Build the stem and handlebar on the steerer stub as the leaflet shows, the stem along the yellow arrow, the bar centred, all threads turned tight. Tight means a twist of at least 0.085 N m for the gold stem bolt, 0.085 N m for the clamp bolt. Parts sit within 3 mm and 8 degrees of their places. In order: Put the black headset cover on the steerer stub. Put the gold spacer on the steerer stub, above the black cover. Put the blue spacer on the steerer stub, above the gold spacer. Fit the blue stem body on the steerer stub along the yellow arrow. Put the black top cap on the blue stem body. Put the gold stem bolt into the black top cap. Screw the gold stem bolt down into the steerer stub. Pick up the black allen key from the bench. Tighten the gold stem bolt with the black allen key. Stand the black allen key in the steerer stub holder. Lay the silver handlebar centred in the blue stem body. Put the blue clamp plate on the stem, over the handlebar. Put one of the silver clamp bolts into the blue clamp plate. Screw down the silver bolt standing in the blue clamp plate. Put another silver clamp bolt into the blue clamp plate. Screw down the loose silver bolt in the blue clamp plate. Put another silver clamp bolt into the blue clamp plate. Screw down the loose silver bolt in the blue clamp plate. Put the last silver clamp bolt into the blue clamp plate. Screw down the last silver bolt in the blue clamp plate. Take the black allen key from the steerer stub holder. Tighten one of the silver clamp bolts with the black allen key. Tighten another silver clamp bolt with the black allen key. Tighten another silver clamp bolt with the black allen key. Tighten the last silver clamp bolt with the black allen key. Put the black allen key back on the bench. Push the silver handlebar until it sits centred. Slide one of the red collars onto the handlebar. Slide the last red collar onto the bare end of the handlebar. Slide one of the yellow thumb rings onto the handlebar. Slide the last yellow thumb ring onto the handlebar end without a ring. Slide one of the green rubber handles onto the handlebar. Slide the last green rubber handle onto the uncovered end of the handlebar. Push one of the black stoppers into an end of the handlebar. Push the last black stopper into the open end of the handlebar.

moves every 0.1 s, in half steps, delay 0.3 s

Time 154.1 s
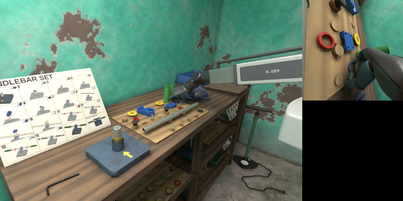C521 R543606520501591542400499504012t517526604i517571604m506535584r492531576l483532568e583551481

Rm501499496r500499496l501500496
Rm501499496r500499496
R500496500
R500490500m500500497r500499496l500500498
R500486503i500496499r500500496
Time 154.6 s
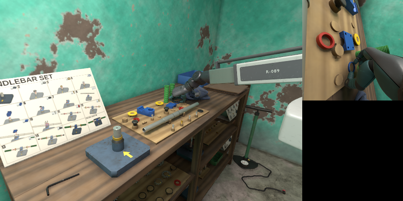C521 R543606520501591542400499504011t517526604i517570605m507532578r492529570l483531561e583551481

R500486503t500502500i500498500m500501499r500500497l500500501
Rm500501501r500501500l501501503
R500496500i500497499m500501502r500501501l501501504
Rm500501502r499500502
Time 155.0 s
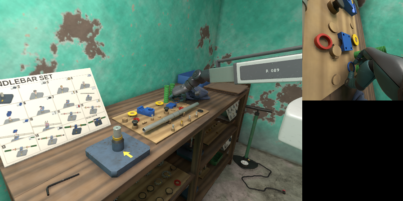C521 R543603520501591542400500504009t517526604i517569605m507532575r492529567l483530559e583549480

hold
R500498503
R500482503
R499466499
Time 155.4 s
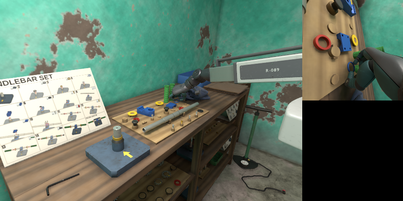C521 R543603520501591542400500504009t517527604i517569605m507533577r492529570l483531562e583549480

R489460477500496500500
R475462452500492500500
R461470432500490500500
R453482418500486500500
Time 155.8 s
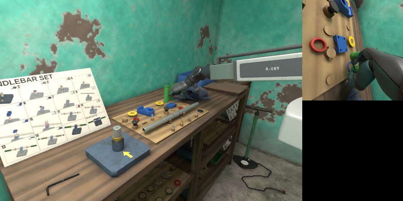C521 R542597518501591543400500502009t517527604i517569605m507534577r491529570l483531562e582543478

R449486411500486500500
R449486411500486500500
R449484411499484501500t501503499i501496499m500500501r500500499
R449484411499484501500r500500498
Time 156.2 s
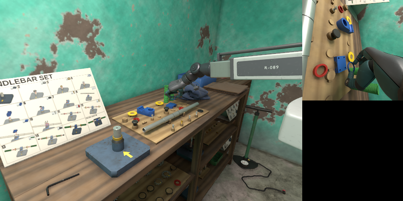C521 R532592500497590543400500493009t517527604i517568605m507534577r491529570l483531562e576539465

R449484411499484501500t500504498i501495498m500500499r500500497l501500500
R449486411499486501500m500499497l501500499
R451486412497486500500t500505499r500500496l501500498
R451484412497484500500m500499497
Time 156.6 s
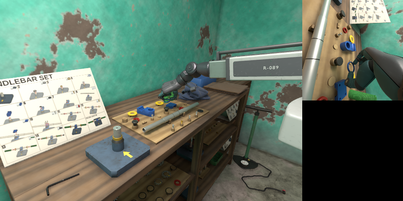C521 R521588480492590543402500482009t518527604i518568605m507534577r492529570l483531562e569536450

R451484412499484501500r500500496
R449484411499484501500
R449486411499486501500
R451486412499486501500
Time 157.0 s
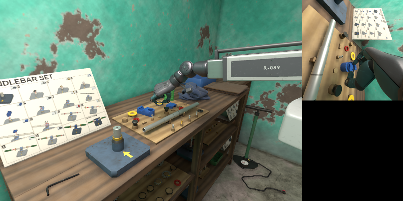C521 R509584460488590541404500471009t518527604i518568605m507532574r492529567l483531559e561533436

R451484412497484500500
R449484413497484500500
R448484412499484501500
R449484411499484501500
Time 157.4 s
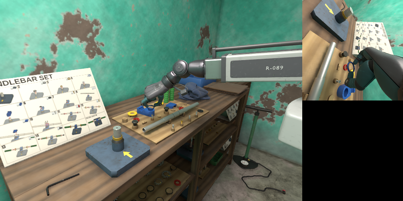C521 R498581439484590539408500461009t518527605i518568605m507532573r492529567l483531559e553530423

R451484412499486501500
R449484413499486501500
R449484413499484501500
R449484413499484501500
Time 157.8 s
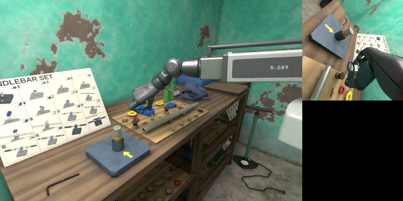C521 R486578419479590538413500451009t518527605i518568605m507532573r492529567l483531559e543527410

R449486413497486500500
R453490418497486500500
R467508444499490501500
R483526473499494501500
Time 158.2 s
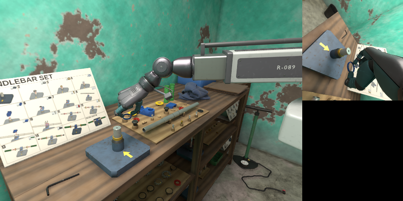C521 R475574399475590535419501441009t518527605i518568605m507532573r492529567l483531559e532524397

R495520491t500504498
R500508500t499503499i500496499m500501501r500500499l500500502
Rm500501503r500500501l500500503
Rr500500502l500500504
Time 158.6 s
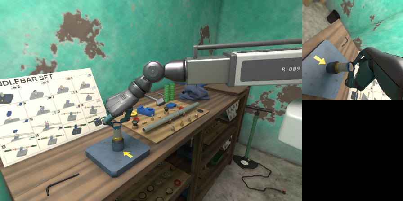C521 R470578390473591533422500437009t518527604i518568605m507532573r492529567l483531559e528527391

Rm499500503
hold
R501498504497500500500
R501500504492500500500
R501500504487500498500
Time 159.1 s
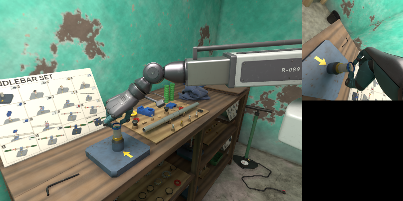C521 R470578390473591533422500437009t517527604i517568606m507533577r492529569l483531562e528528391

R500500506484500498500
R500500506484500498500
R501500504484500498500
R501500504489500500500
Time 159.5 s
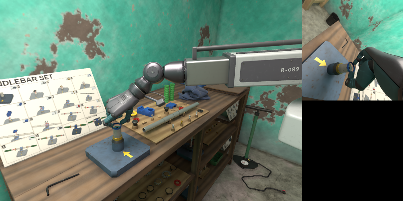C521 R470578390474593527422496437009t516527604i517568606m506533577r492529570l483531562e527528395

R501500504494500500500
hold
hold
R500502503499500499500
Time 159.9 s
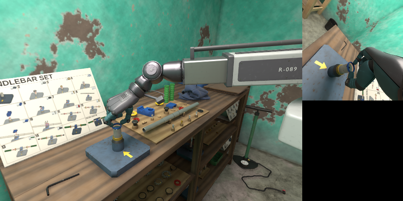C521 R470578391475595518422491438009t516527604i517568606m506533577r492529570l483531562e527528398

R500506503497500497500
R503508503
R503508503
hold
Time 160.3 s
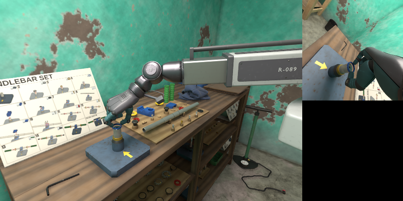C521 R470579391476595517422491438009t516527604i517568606m506533577r492529570l483531562e527529398

hold
R500500503
hold
hold
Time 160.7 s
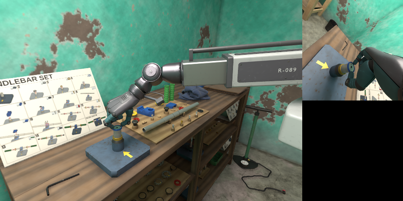C521 R470580391476596517422491438009t516527604i517568606m506533577r492529570l483531562e526530398

R500504503
R500508503
R501512501
R501518501
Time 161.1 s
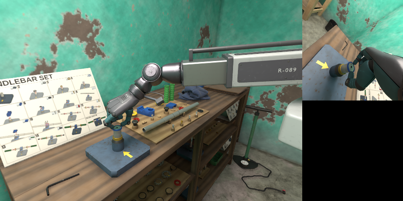C521 R470581391476596517422491438009t516527604i517568606m506533577r492529570l483531562e526530398

R500518503
R501514504
R501508504t502504499i501495498
Rm500500499r500500498l501500500
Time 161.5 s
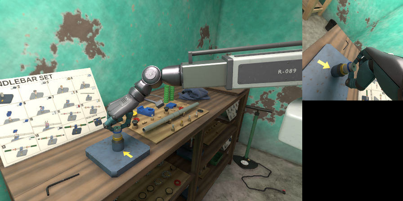C521 R470584390476596516422491438009t516527604i517569606m506533577r492529570l483531562e526533398

Rm501500498
Ri501494498m501500497r500500497l501500499
Ri501496498m500500498
Rt500501500i500499500m499500501r500500499
